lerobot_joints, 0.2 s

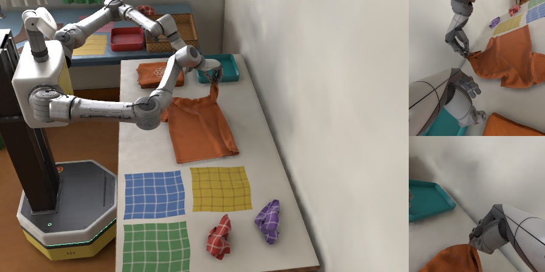R joints 83 31 -65 86 48 -66 57, 789 46 152, 18 7 -98, 92 34 19, 0, tips 17 40 135, 25 53 135, 8 54 137, -11 51 131. L joints 72 70 -62 115 83 -57 20, 656 210 116, 0 0 -100, -73 68 0, 40, tips 14 -23 134, 25 -79 135, 7 -79 135, -11 -79 131. Torso joints 547. Base. Camera 507 -1561 1288, 11 73 -68, 99 -13 2
{"right_j1.pos": 83.2, "right_j2.pos": 30.7, "right_j3.pos": -65.5, "right_j4.pos": 86.1, "right_j5.pos": 48.2, "right_j6.pos": -66.1, "right_j7.pos": 56.9, "right_grip.pos": 0, "right_thumb_x.pos": 16.7, "right_thumb_y.pos": 39.5, "right_thumb_z.pos": 134.8, "right_index_x.pos": 25.4, "right_index_y.pos": 52.7, "right_index_z.pos": 135.3, "right_middle_x.pos": 8.2, "right_middle_y.pos": 54.2, "right_middle_z.pos": 136.8, "right_ring_x.pos": -11.2, "right_ring_y.pos": 51.2, "right_ring_z.pos": 131.0, "left_j1.pos": 72.1, "left_j2.pos": 70.4, "left_j3.pos": -61.7, "left_j4.pos": 114.7, "left_j5.pos": 82.6, "left_j6.pos": -56.8, "left_j7.pos": 20.0, "left_grip.pos": 38, "left_thumb_x.pos": 14.0, "left_thumb_y.pos": -22.9, "left_thumb_z.pos": 134.1, "left_index_x.pos": 25.1, "left_index_y.pos": -78.9, "left_index_z.pos": 135.3, "left_middle_x.pos": 6.5, "left_middle_y.pos": -78.5, "left_middle_z.pos": 135.3, "left_ring_x.pos": -11.2, "left_ring_y.pos": -79.3, "left_ring_z.pos": 131.1, "t1.pos": 547.0, "forward.pos": 0.0, "left.pos": 0.0, "turn_left.pos": 0.0}

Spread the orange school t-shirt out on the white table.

{"right_j1.pos": 83.3, "right_j2.pos": 30.4, "right_j3.pos": -65.4, "right_j4.pos": 85.2, "right_j5.pos": 47.3, "right_j6.pos": -65.8, "right_j7.pos": 57.3, "right_grip.pos": 0, "right_thumb_x.pos": 23.4, "right_thumb_y.pos": 87.0, "right_thumb_z.pos": 107.3, "right_index_x.pos": 17.1, "right_index_y.pos": 26.0, "right_index_z.pos": 120.3, "right_middle_x.pos": 4.5, "right_middle_y.pos": 37.3, "right_middle_z.pos": 126.8, "right_ring_x.pos": -11.2, "right_ring_y.pos": 51.8, "right_ring_z.pos": 131.8, "left_j1.pos": 72.0, "left_j2.pos": 70.2, "left_j3.pos": -61.4, "left_j4.pos": 114.4, "left_j5.pos": 83.9, "left_j6.pos": -56.6, "left_j7.pos": 17.6, "left_grip.pos": 38, "left_thumb_x.pos": 13.4, "left_thumb_y.pos": -22.4, "left_thumb_z.pos": 134.1, "left_index_x.pos": 25.1, "left_index_y.pos": -78.8, "left_index_z.pos": 135.3, "left_middle_x.pos": 6.5, "left_middle_y.pos": -78.6, "left_middle_z.pos": 135.3, "left_ring_x.pos": -11.2, "left_ring_y.pos": -79.3, "left_ring_z.pos": 131.1, "t1.pos": 546.9, "forward.pos": 0.0, "left.pos": 0.0, "turn_left.pos": 0.0}
